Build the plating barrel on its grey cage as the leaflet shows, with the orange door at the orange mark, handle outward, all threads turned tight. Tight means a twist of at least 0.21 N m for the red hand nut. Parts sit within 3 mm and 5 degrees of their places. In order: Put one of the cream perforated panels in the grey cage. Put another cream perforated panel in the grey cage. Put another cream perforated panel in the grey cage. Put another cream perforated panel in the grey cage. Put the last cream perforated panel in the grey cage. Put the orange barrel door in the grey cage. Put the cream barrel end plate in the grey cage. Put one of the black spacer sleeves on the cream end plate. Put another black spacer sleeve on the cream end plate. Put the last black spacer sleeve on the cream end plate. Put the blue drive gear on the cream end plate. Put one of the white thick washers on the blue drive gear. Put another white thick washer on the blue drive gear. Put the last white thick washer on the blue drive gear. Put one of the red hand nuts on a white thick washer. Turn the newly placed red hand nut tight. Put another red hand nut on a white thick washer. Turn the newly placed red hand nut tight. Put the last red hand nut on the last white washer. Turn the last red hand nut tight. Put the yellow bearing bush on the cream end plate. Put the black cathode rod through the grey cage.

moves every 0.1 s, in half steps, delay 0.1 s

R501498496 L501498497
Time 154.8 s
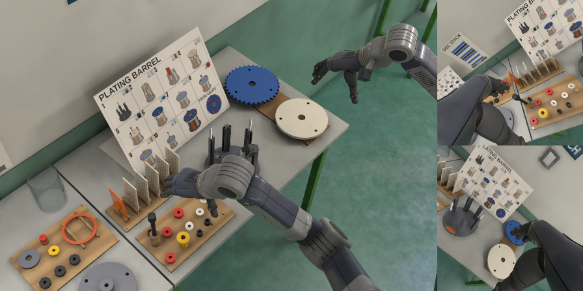C552 R576746489500600499420501560096t515488623i521606624m504606625r487607622l472604602e659743474 L487761412500600500580500440096t515512623i521394624m504394625r487393622l472396602e560762385

R501494496 L501494496
R501482497e498484501 L501482496e498484501
R501466497e498468501 L501468496e498468501
R501452496e496458501 L501454497e498456501
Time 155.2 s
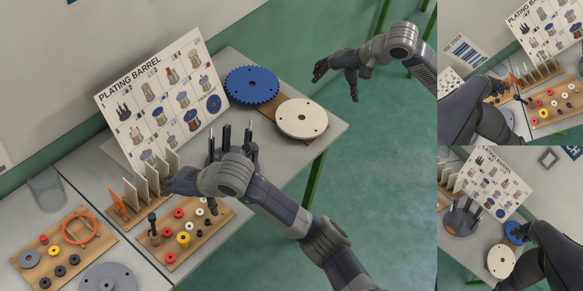C552 R576743489500600499420501560096t515488623i521606624m504606625r487607622l472604602e659741475 L487758412500600500580500440096t515512623i521394624m504394625r487393622l472396602e560761385

R501448496e494452502 L501448497e496452501
R501452496e496456501 L499454496e498456501
R501458496e498458501 L499458496e498458501
R499460498e498462501 L501460497e500460500
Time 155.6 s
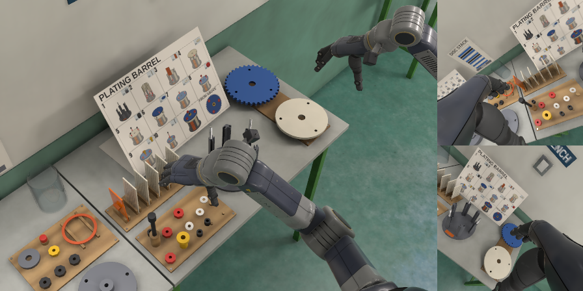C552 R576733489500600499420501560096t515488623i521606624m504606625r487607622l472604602e658732475 L487748412500600500580500440096t515512623i521394624m504394625r487393622l472396602e560751385

R499460498e498460501 L501460497e500460500
R501460496e498462501 L501462496e499462498
R501458496e500460500 L501460496e499460498
R501464496e502464499 L501464496e501462497
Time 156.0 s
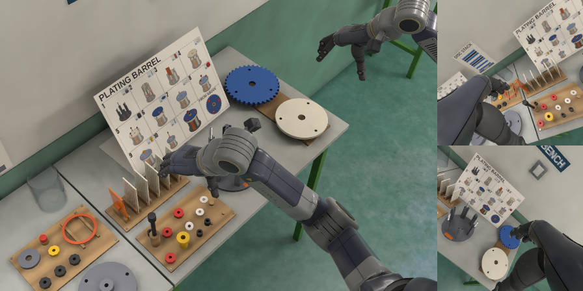C552 R576724489500600499420501560096t515488623i521606624m504606625r487607622l472604602e658723475 L487739412500600500580500440096t515512623i521394624m504394625r487393622l472396602e560742385

R501476496e501476497 L501476496e503474497
hold
R501498497
hold
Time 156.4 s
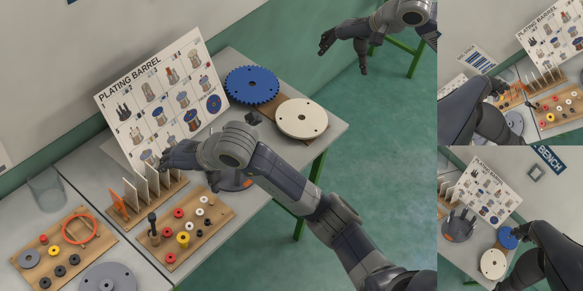C552 R576720489500600499420501560096t515488623i521606624m504606625r487607622l472604602e659717474 L487735412500600500580500440096t515512623i521394624m504394625r487393622l472396602e560737384

hold
hold
B501499500
B507495500
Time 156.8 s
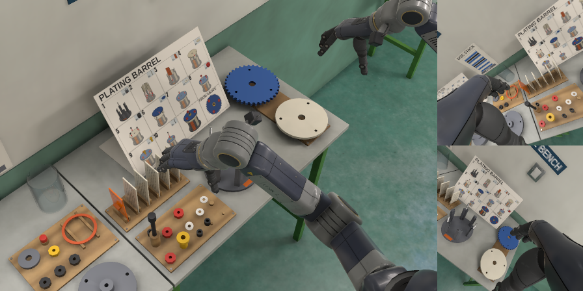C552 R576720489500600499420501560096t515488623i521606624m504606625r487607622l472604602e659717474 L487735412500600500580500440096t515512623i521394624m504394625r487393622l472396602e560737385

B515489499
B524483499
L497504509 B533477499
B540472499
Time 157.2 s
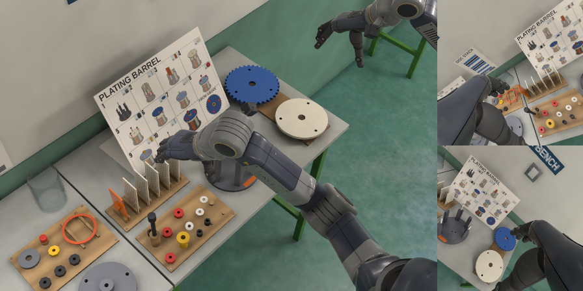C552 R574720497500600500420501560096t515488623i521606624m504606625r487607622l472604602e656717481 L484735420500600500580500440096t515512623i521394624m504394625r487393622l472396602e558737392

B545468498
B548465498
B551463498
B552462498
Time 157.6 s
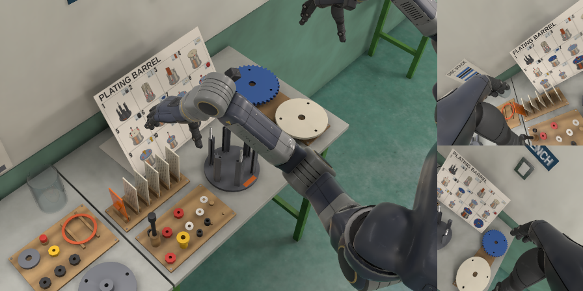C552 R567720522501600499420501560096t515488623i521606624m504606625r487607622l472604602e650717504 L476736446500600500580500440096t515512623i521394624m504394625r487393622l472396602e551737414

B551463498
B549465498
B545468498
B540472498
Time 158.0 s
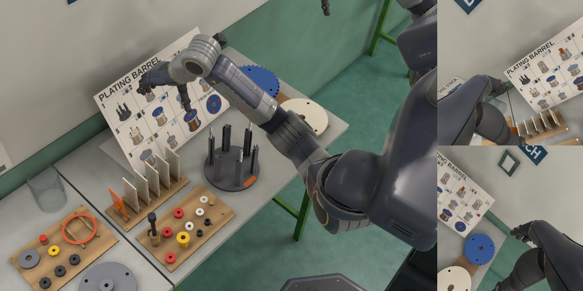C552 R561720546500600499421501561096t515488623i521606624m504606625r487607622l472604602e643717530 L470736470500600499579500439096t515512623i521394624m504394625r487393622l472396602e543737441

B533477499
L503496491 B525482499
B516488499
B507495500
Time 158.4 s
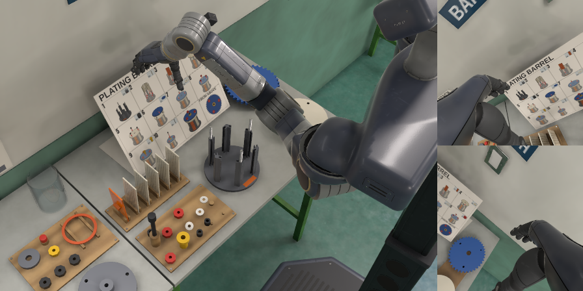C552 R556720563501600499421501561096t515488623i521606624m504606625r487607622l472604602e638717547 L464736488500600499579499439096t515512623i521394624m504394625r487393622l472396602e538737459

hold
hold
hold
hold
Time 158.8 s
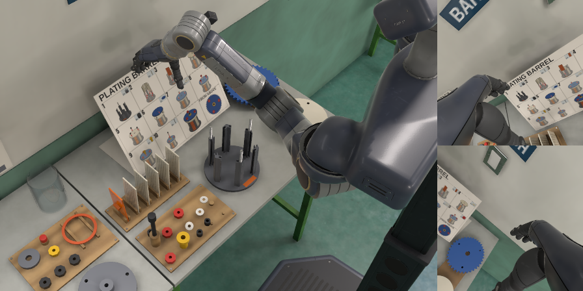C552 R556720564500600500421501561096t515488623i521606624m504606625r487607622l472604602e637717549 L464735489500600500579500439096t515512623i521394624m504394625r487393622l472396602e537737461

hold
hold
hold
hold
